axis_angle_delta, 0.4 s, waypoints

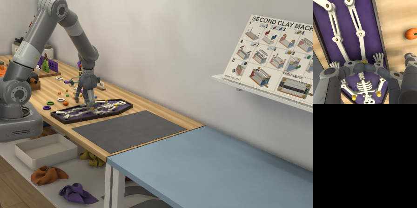R 483 227 34, 1 0 -100, 6 100 0, 0, tips 0 -12 154, 30 114 166, 0 7 156, -30 114 166. Base. Camera -276 -1666 786, 50 80 -34, 86 -51 7

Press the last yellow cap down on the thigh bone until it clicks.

position: -0.1 -0.1 -0.3; rotation: -0.33 0.94 0.05 0.6; thumb: 0.0 0.3 0.2; index: 0.0 -1.3 0.8; middle: 0.0 -0.7 0.0; ring: 0.0 -1.1 0.7
base: 0.0 0.0 0.0
